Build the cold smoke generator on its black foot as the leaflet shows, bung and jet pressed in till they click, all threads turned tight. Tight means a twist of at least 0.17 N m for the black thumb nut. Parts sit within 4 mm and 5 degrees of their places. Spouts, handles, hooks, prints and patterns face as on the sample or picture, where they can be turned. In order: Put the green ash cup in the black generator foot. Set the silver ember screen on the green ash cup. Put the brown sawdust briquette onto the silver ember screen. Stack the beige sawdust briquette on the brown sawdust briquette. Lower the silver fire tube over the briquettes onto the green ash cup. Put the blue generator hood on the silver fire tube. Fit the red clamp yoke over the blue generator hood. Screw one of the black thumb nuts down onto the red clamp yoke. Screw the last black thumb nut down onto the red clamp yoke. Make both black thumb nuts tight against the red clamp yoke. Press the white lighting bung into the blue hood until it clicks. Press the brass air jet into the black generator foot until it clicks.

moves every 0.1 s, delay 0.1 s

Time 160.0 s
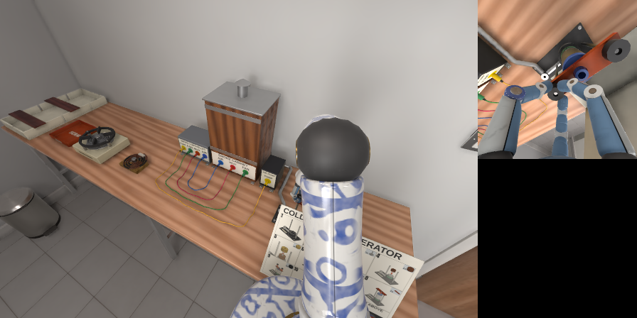C544 R559657365500600501481501402018t500483645i513501644m490518646e532548304

R498498501500507500500i469499481m520462475
Rt501525485i469501481m519461475
Rt501525485i469502482m518460475
Rt501525485i470503482m518459474
Rt501515493i482498491m517475485
Rt500501499i498500499m501497499
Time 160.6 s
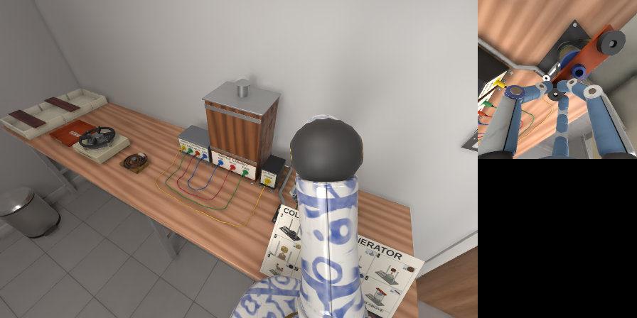C544 R559657365501600501472501404017t500483645i512501644m490518645e530549304

Rt500499500i501500500m499500500
Rt500498500i500501500m498500500
Rt500498500i500501499m497499500
Rt500498500i500502499m497499500
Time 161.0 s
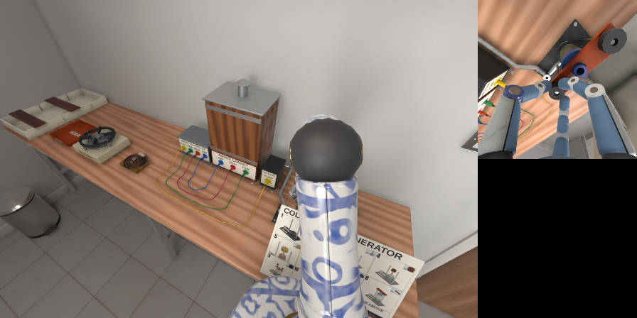C544 R559657365501600501471502404024t500480646i517502645m489521645e530549304

Rt500493500i506508500m492500500
Rt500495501i508510501m489498501
Rt500495500i509511501m490495501
R500500500t500498500i504507501m494495501
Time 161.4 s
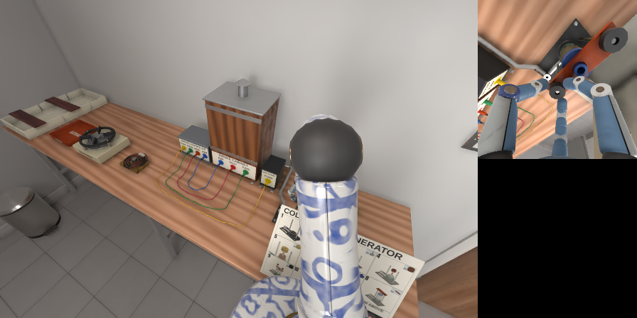C544 R559657366501600501472502404035t500475646i522509645m481519646e530549304

Rt500499500i500503501m498496500
Rm499498500
hold
hold
R500500500500483500500t500501500i499499500m501499500
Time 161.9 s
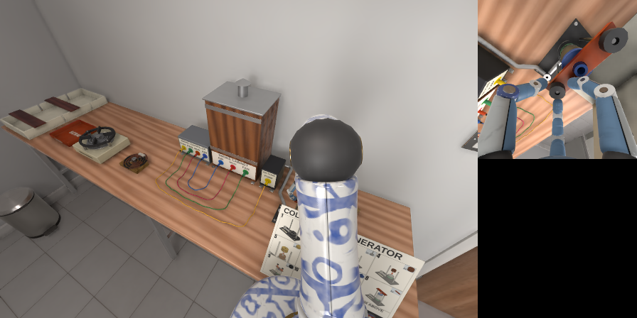C544 R559657366501600501472502404038t500473646i524514646m477514646e530549304

R500500500500467500500t500503499i496498499m503497499
R500500500500460500500t500501500i499500500m501499500
R500499500500459500500t500503499i496498499m504497499
R500499500500460500500t500499501i501501501m499501501
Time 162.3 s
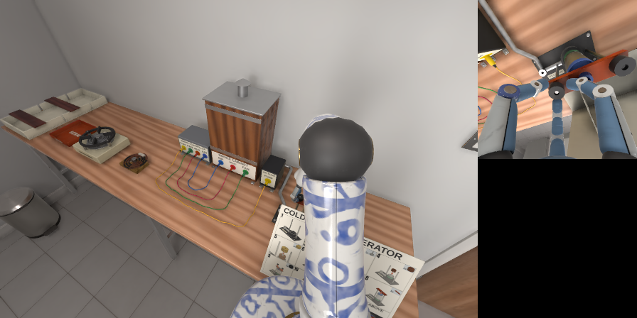C544 R559657366500600501518501402034t500475646i522513646m478512646e533548303

R500500500500463501500
R500500500500476501500i502501501m498501501
hold
hold
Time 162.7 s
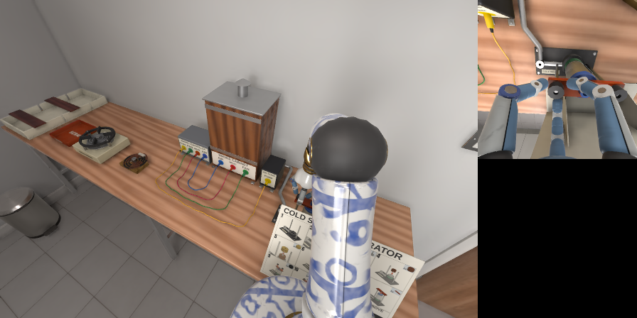C544 R559657366499600501558501419035t500474647i522513647m478513647e536547303

Rt500503500i497498500m503498500
Rt500505500i495497500m505497500
Rt500505500
Rt500505500i495497500m505497500
Rt500501500i495497500m501500500
